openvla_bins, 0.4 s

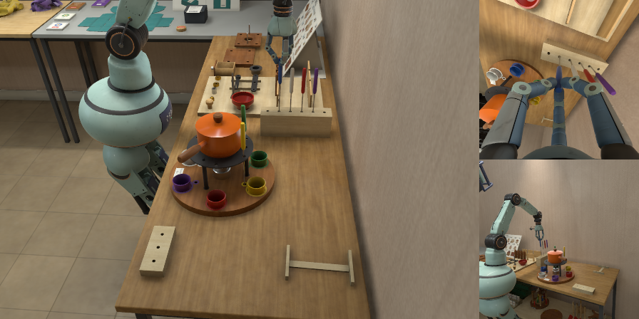R 137 -329 1392, 1 83 56, 95 16 -26, 7, tips 0 -12 146, 10 5 146, -9 5 146. Base. Camera 882, -3 -79 -62

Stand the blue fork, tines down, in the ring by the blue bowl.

127 83 95 128 128 128 10 128 130 127 127 127 127 130 127 126 128 128 128
